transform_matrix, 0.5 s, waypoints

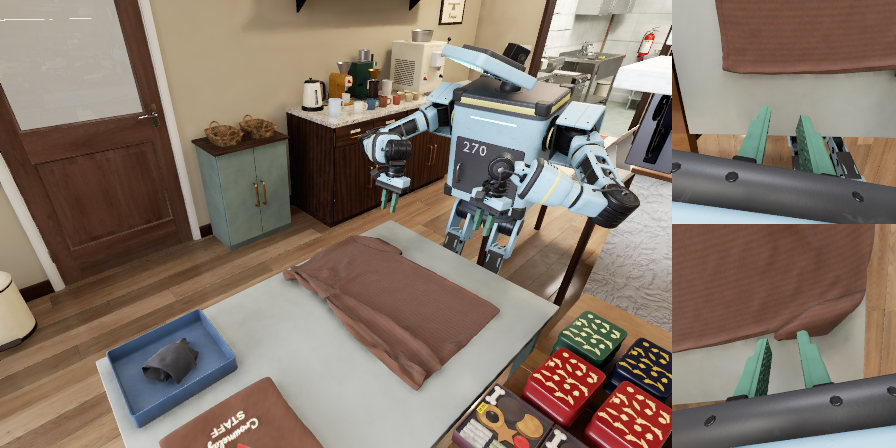R 478 -154 1020, 13 0 -99, 0 -100 0, 28. L 418 164 1040, 9 -3 -100, -27 -96 0, 28. Base. Camera 1440 534 1649, -61 -60 -51, -70 71 0
right matrix: 0.991 0.002 0.134 0.478 0.001 -1.000 0.004 -0.154 0.134 -0.004 -0.991 1.020; gripper: 0.028
left matrix: 0.958 -0.270 0.095 0.418 -0.268 -0.963 -0.030 0.164 0.099 0.003 -0.995 1.040; gripper: 0.028
base: 0.000 0.000 0.000

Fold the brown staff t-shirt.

right matrix: 0.991 0.002 0.133 0.479 0.001 -1.000 0.003 -0.153 0.133 -0.003 -0.991 1.019
left matrix: 0.958 -0.270 0.094 0.418 -0.268 -0.963 -0.030 0.164 0.099 0.004 -0.995 1.040
base: 0.102 0.043 -0.069
